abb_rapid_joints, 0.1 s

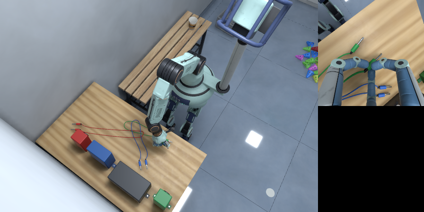R joints -2 39 116 40 28 -60, 416 89 68, -4 30 -95, 91 40 8, 9, tips 0 -14 132, 8 5 129, -12 8 133. Torso joints 309. Base. Camera 861 333 1551, -39 -25 -89, -57 82 2
MoveAbsJ [-1.7,38.8,116.2,40.1,27.6,-59.6], vmax, fine, tool0;
g_MoveTo 9.5;
Set_thumb [0.0,-14.4,132.2];
Set_index [8.2,4.7,129.1];
Set_middle [-11.7,8.3,132.7];
Set_torso [308.9];
Set_base [0.0,0.0,0.0];

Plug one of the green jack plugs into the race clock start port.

MoveAbsJ [-6.4,36.6,118.8,35.6,17.8,-39.9], vmax, fine, tool0;
g_MoveTo 0.2;
Set_thumb [0.0,-7.9,127.7];
Set_index [6.2,4.1,129.2];
Set_middle [-2.7,-0.7,124.2];
Set_base [0.0,0.1,0.0];
